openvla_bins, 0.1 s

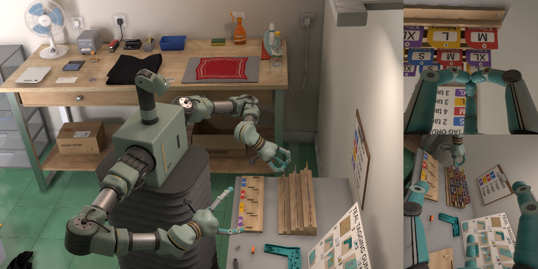R 81 254 1618, 66 -28 70, 71 -9 -70, 142, tips 0 -82 147, 71 41 147, -71 41 147. L 360 133 2060, 76 58 28, -23 -17 96, 3, tips 0 9 133, 8 -5 133, -8 -5 133. Base. Camera 1383, -8 -83 -55

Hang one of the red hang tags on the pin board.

128 128 128 128 128 128 255 128 128 128 128 128 128 128 128 128 128 128 128 128 128 128 5 128 128 128 128 128 128 128 128 128 128 128 128
